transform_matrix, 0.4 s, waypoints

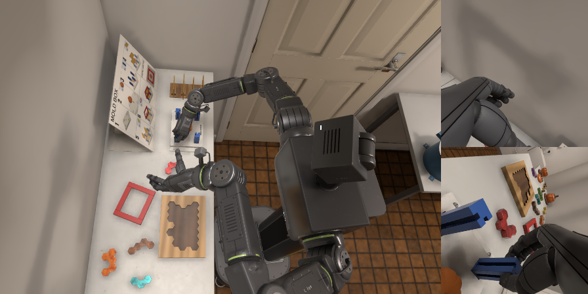R 406 -413 77, 45 -6 -89, 15 99 2, 16, tips 13 24 104, 20 52 105, 6 53 105, -9 35 47, -18 35 43. L 478 -92 568, 36 -78 -52, -77 -56 31, 81, tips 13 10 103, 18 -89 104, 3 -90 105, -11 -90 102, -24 -88 86. Base. Camera 487 236 1432, -17 -39 -91, -98 14 13
right matrix: -0.878 0.152 0.453 0.406 0.142 0.988 -0.056 -0.413 -0.457 0.015 -0.889 0.077; gripper: 0.016; thumb: 0.013 0.024 0.104; index: 0.020 0.052 0.105; middle: 0.006 0.053 0.105; ring: -0.009 0.035 0.047; little: -0.018 0.035 0.043
left matrix: 0.533 -0.765 0.361 0.478 -0.284 -0.564 -0.776 -0.092 0.797 0.311 -0.518 0.568; gripper: 0.081; thumb: 0.013 0.010 0.103; index: 0.018 -0.089 0.104; middle: 0.003 -0.090 0.105; ring: -0.011 -0.090 0.102; little: -0.024 -0.088 0.086
base: 0.000 0.000 0.000

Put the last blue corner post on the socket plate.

right matrix: -0.881 0.145 0.451 0.406 0.131 0.989 -0.061 -0.413 -0.455 0.005 -0.890 0.073; gripper: 0.002; thumb: 0.014 0.024 0.104; index: 0.020 0.052 0.106; middle: 0.006 0.052 0.105; ring: -0.008 0.035 0.047; little: -0.018 0.034 0.044
left matrix: 0.532 -0.766 0.361 0.478 -0.284 -0.563 -0.776 -0.092 0.798 0.311 -0.517 0.568
